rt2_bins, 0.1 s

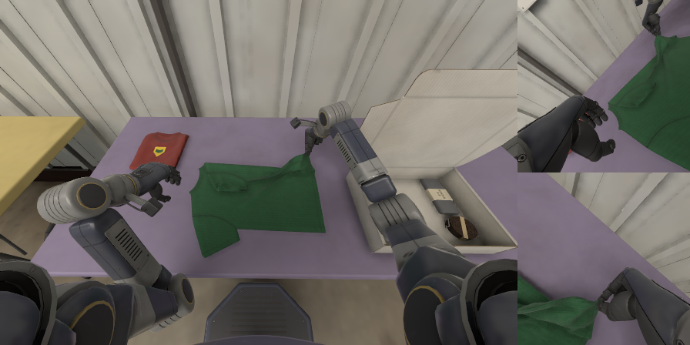R 631 -198 70, -18 0 -98, 98 0 -18, 0, tips 14 42 124, 17 51 126, 6 45 63, -10 43 56, -22 42 51. L 397 252 156, 17 -1 -99, -95 26 -17, 35, tips 15 -22 125, 21 -72 125, 4 -72 125, -12 -72 121, -28 -74 110. Base. Camera 108 0 610, 61 0 -79, 0 -100 0

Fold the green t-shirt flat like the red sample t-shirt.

0 132 127 129 128 129 128 255 128 128 128 128 128 128 128 128 128 128 128 128 128 128 128 128 128 128 128 128 128 162 128 128 128 128 128 128 128 128 128 128 128 128 128 128 128 128 128 128
